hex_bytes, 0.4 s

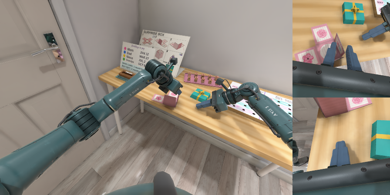R 273 429 449, -68 67 30, 40 0 92, 0. L 150 352 477, 56 73 39, 57 0 -82, 24. Base. Camera 453, 0 64 77, 100 0 0

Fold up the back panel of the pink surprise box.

800800800800800800FEF85F85D84FA197B95DEC7B800800800
